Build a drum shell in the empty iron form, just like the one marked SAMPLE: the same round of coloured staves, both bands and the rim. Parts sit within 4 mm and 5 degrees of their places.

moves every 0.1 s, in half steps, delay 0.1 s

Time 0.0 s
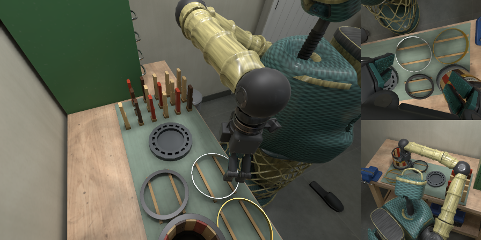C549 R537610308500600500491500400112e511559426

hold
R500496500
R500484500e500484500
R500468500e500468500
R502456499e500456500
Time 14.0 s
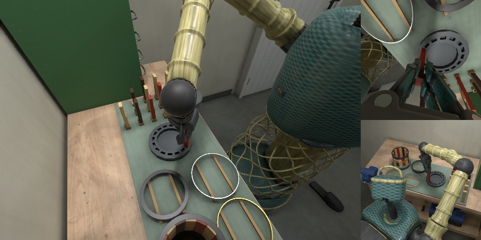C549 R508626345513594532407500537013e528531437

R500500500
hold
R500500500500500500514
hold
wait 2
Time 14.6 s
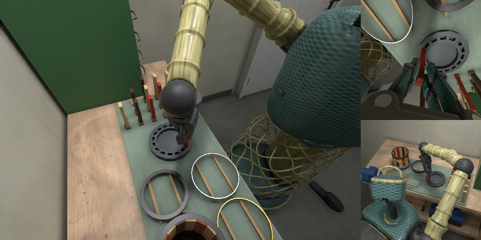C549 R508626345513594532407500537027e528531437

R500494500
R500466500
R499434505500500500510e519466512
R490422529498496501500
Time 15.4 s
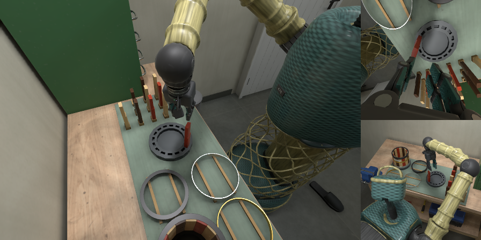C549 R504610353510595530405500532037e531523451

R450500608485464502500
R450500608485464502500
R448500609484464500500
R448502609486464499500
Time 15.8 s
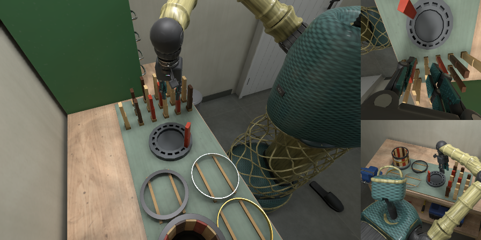C549 R492610380501598519400500503037e531526480

R449502611485464497500
R450502608486466496500
R452506607486466496500
R456514598489472497500
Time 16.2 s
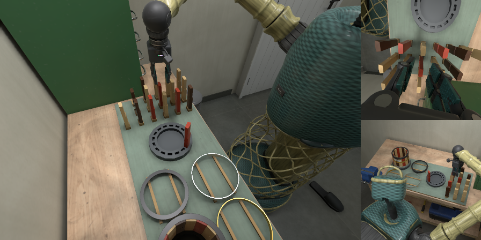C549 R481610404499600507403500476037e535535507

R463522582492480498500
R475534552496490498500
R487540526
R495528508
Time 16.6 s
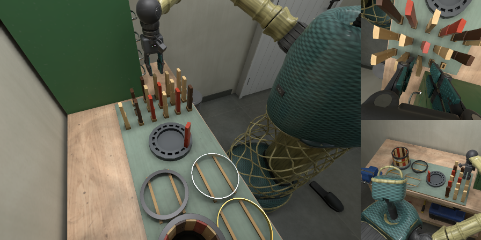C549 R474613421500600499408500462037e538544522

R500508500501500502500
hold
hold
hold
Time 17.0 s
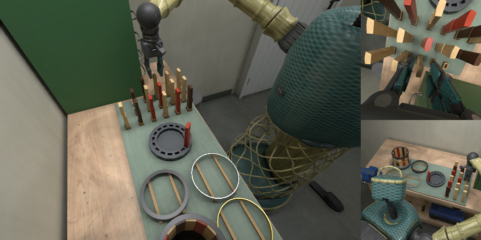C549 R473618423500600500408500461037e538546523

hold
hold
R501498497
hold
hold
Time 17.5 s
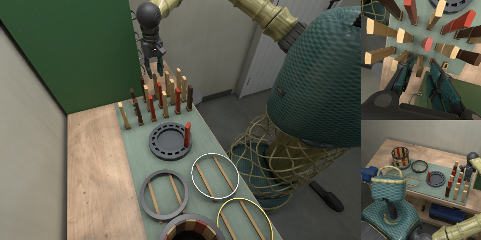C549 R473618423500600500408500461037e538546523

hold
R502512496
R501526495500500500492
R502532496
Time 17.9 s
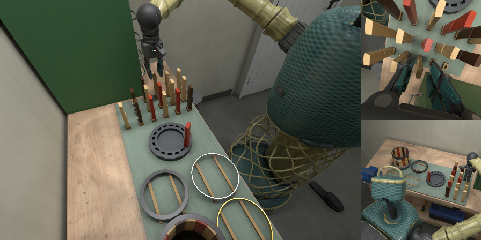C549 R473620422500600500408500461037e538546523

R502532499
R502524499
R500514500500500500478
hold
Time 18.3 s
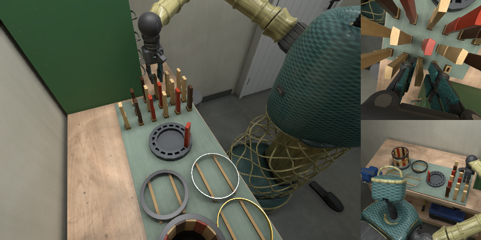C549 R473626422500600500408500461026e537548522

R500502500
hold
R500498500
R500480500
R502454499
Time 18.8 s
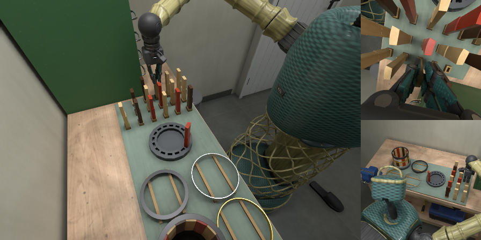C549 R473626422500600500408500461013e537549522

R502424499
R501402497
R501386497
R501380497
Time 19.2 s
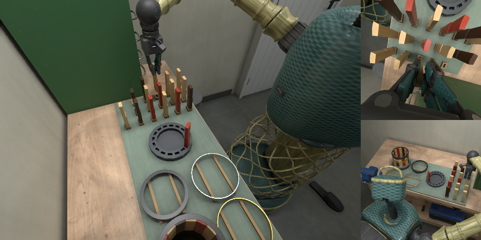C549 R473611422500600499408500461013e539543522

R503380489502504499500
R508386474502510499500
R519410442500520500500
R530438410500532500500
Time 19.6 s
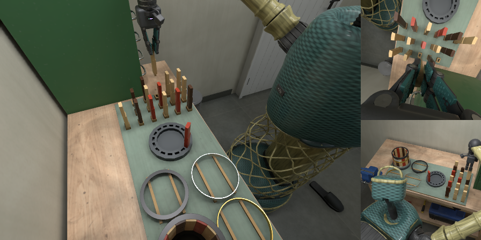C549 R474586420500600500407500464013e543532518

R537466390501538502500e488458424
R539486384500542500500e487464419
R540496386500544500500
R540498386498544501500
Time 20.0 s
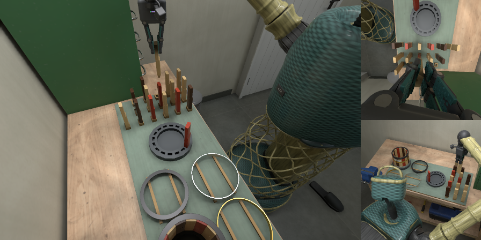C549 R481577398500600501400500491013e541523502

R540500383498542501500
R540500383498542501500
R540500383498542501500
R540498383497542499500
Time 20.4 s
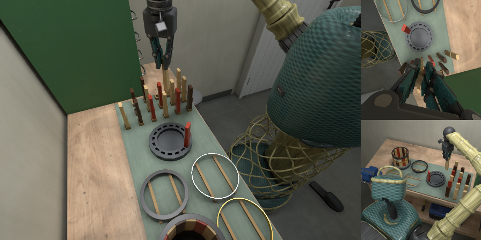C549 R490577373500600501403500523013e540515482

R540500383497544499500
R539502384498544501500
R540512386500540500500
R538528396500538500500
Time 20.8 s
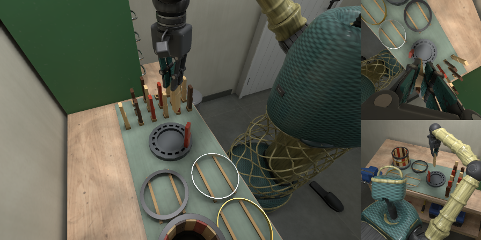C549 R498577348500600500415500553013e542509460

R527564431498528501500
R513596474498516501500e491514473
R502612508e479522501
R496614525e473528514
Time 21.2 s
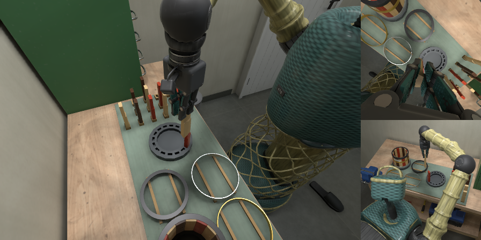C549 R504590333500600501428499570013e542510444

R496604525
R499588522500500500500
R499566517
R500548512
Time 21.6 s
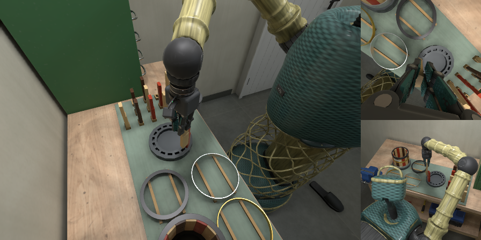C549 R503612337500600500429500570013e537516446

R500526507
hold
hold
hold
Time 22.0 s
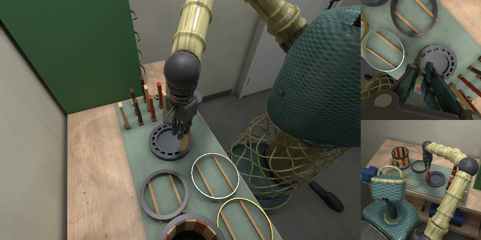C549 R503619339500600500429500570013e535518447

hold
hold
hold
R501500502
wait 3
R499500503
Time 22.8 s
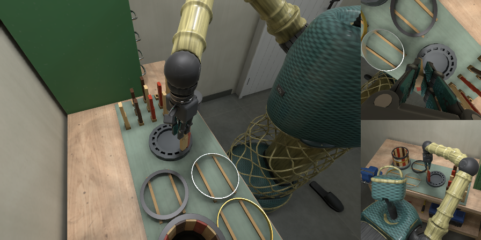C549 R503619339500600500429500570013e535518447

R499502505
R498504508
R499506505
R501506502
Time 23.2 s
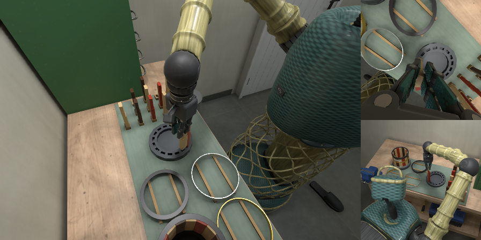C549 R503620341500600500429500570013e535518448

R502504499
R502506499
R500508500
R500510500
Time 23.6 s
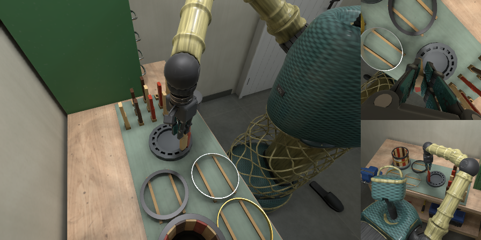C549 R503621341500600500429500570013e535519448

R500510500
R500510500
R500510500
R500510500
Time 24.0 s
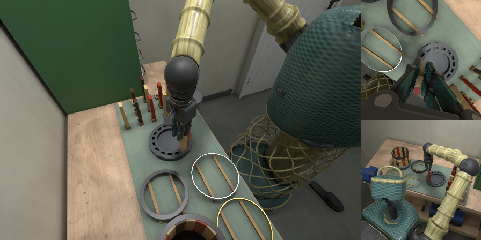C549 R503623341500600500429500570013e534520448

R500510500
R500508500
hold
hold
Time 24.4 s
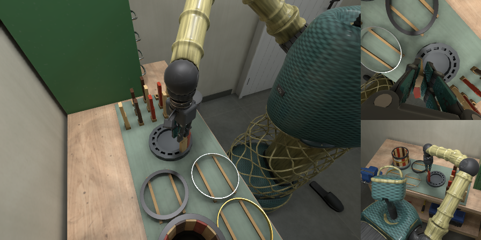C549 R503625341500600500429500570013e533521447

R500502500500500500514
hold
hold
hold
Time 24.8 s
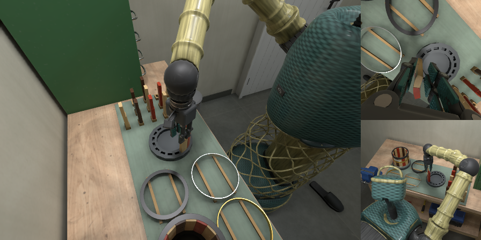C549 R503626341501600500429500570027e533521447

R503482501500500500510
R500450500
R491430517502494499500
R477430544503484498500e509484543
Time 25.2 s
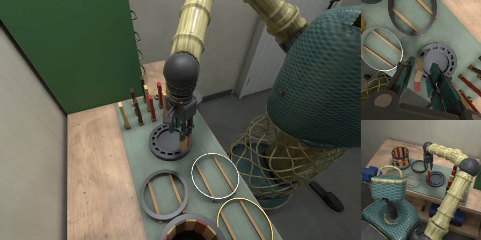C549 R503619341500600500428500570037e534519448

R458450571506470494500e499500557
R444476591511456491500
R439496601515446491500
R438502604517444493500
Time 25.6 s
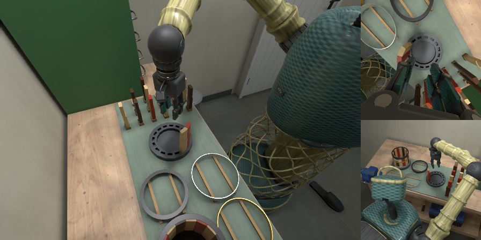C549 R493610357504600506413500549037e534519460

R440502603518444494500
R440502603517444497500
R440504603518442499500
R438504604519442500500
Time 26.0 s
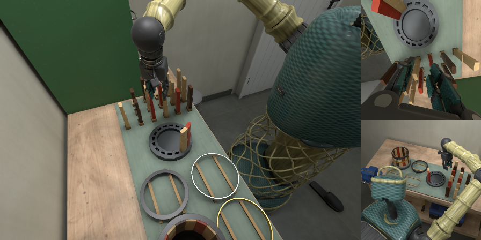C549 R480610380502598519400500509037e531525472

R438502604520444502500
R438502604519446505500
R440504596515456505500
R449512586509472504500
